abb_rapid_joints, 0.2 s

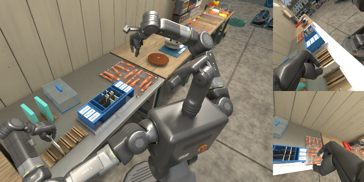R joints 128 7 -78 80 -92 102 -107, 432 51 1309, 0 0 -100, 100 0 0, 19, tips 15 23 124, 15 71 125, 7 44 75, -10 40 66, -21 39 59. L joints -34 70 55 87 109 -97 -73, 278 558 988, 0 0 -100, -49 87 0, 0, tips 15 -38 125, 17 -54 126, 7 -44 74, -10 -40 66, -22 -39 59. Torso joints 313. Base. Camera -274 393 1753, 65 -35 -68, -41 -91 7
T_ROB_R: MoveAbsJ [128.3,7.0,-78.3,79.8,-92.2,101.6,-107.5], vmax, fine, tool0;
T_ROB_R: g_MoveTo 19.3;
T_ROB_R: Set_thumb [15.0,22.9,124.2];
T_ROB_R: Set_index [15.2,70.8,125.2];
T_ROB_R: Set_middle [6.6,43.5,74.7];
T_ROB_R: Set_ring [-10.0,40.1,66.1];
T_ROB_R: Set_little [-21.1,38.8,59.3];
T_ROB_L: MoveAbsJ [-34.5,70.2,54.7,87.1,108.9,-96.8,-72.8], vmax, fine, tool0;
T_ROB_L: g_MoveTo 0.0;
T_ROB_L: Set_thumb [15.2,-37.9,124.7];
T_ROB_L: Set_index [16.5,-53.8,125.9];
T_ROB_L: Set_middle [6.6,-43.7,74.2];
T_ROB_L: Set_ring [-9.7,-40.3,65.7];
T_ROB_L: Set_little [-21.6,-39.5,59.0];
Set_torso [313.4];
Set_base [0.0,0.0,0.0];

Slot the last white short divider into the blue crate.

T_ROB_R: Set_thumb [14.9,23.4,124.6];
T_ROB_R: Set_index [15.1,70.9,125.5];
T_ROB_R: Set_middle [6.5,43.6,74.8];
T_ROB_R: Set_ring [-10.4,40.1,66.1];
T_ROB_R: Set_little [-20.8,38.8,59.1];
T_ROB_L: Set_thumb [16.2,-51.9,118.7];
T_ROB_L: Set_index [18.5,-39.8,119.9];
T_ROB_L: Set_middle [6.6,-43.7,71.3];
T_ROB_L: Set_ring [-9.7,-40.3,62.8];
T_ROB_L: Set_little [-20.5,-39.5,56.0];
